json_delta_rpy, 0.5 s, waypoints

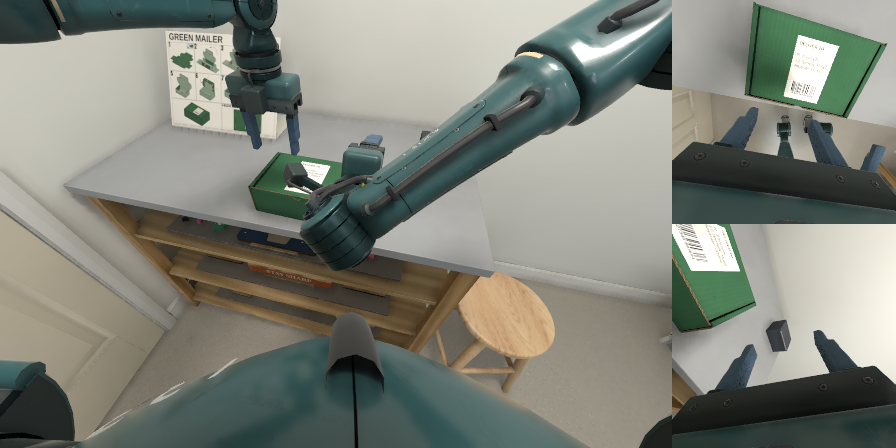R 470 -36 192, 94 -23 -25, 25 -6 97, 80. L 543 144 188, 0 0 -100, -23 -97 0, 70. Base. Head 3 47. Camera 109 4 435, 68 4 -73, 5 -100 0

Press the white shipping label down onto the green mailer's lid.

{"right": {"position": {"x": 0.0, "y": -0.1, "z": -0.1}}, "left": {"position": {"x": -4.3, "y": 14.6, "z": 16.0}, "rotation": {"roll": 0.1, "pitch": 0.1, "yaw": 0.0}, "grip": 0.82}, "base": {"forward": 0.2, "left": 0.0, "turn_left": 0.0}}
